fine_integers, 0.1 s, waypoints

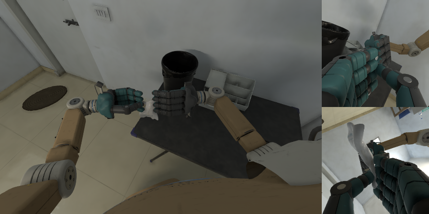R 469 -158 978, 24 97 0, -83 21 51, 0, tips 0 -14 179, 43 6 185, 14 6 185, -14 6 185, -43 6 185. L 496 -66 972, -25 -97 0, -90 24 37, 0, tips 0 13 181, 43 -5 184, 14 -5 184, -14 -5 184, -43 -5 184. Camera 89 -28 1488, 55 -20 -81, -35 -94 0
46863,-15777,97846,-6813,16333,14207,0,0,-1439,17906,4273,558,18457,1425,568,18462,-1424,554,18456,-4273,551,18454,49594,-6633,97223,12131,-10718,7290,0,0,1301,18068,4273,-523,18373,1424,-524,18374,-1425,-531,18377,-4273,-517,18371

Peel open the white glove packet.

46812,-16090,97808,-6753,16387,14226,59,0,1098,16615,4273,-829,17825,1424,-822,17828,-1424,-832,17824,-4273,-832,17824,49646,-6390,97146,12233,-10634,7270,0,0,-1506,16618,4273,746,17822,1424,746,17822,-1424,741,17825,-4273,750,17821
